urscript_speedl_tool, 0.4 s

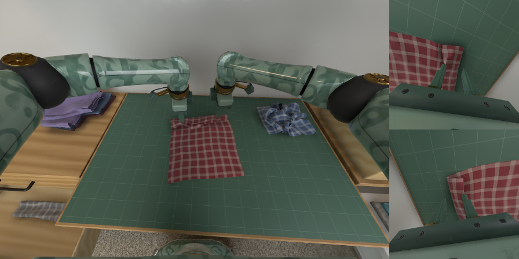R 100 423 440, -2 99 15, 7 15 -99, 36. L -53 425 415, -1 99 15, -7 -15 99, 38. Base. Head 0 52. Camera 1282, 0 78 62, 100 0 0

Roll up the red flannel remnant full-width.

speedl(in_tool([-0.004, -0.013, 0.002, -0.19, -0.01, 0.00]), a=5) # right
rq_move(171) # right
speedl(in_tool([-0.005, 0.013, 0.002, 0.16, -0.01, 0.00]), a=5) # left
rq_move(167) # left
set_base([0.000, 0.000, 0.000])
set_head([0.00, 0.00])
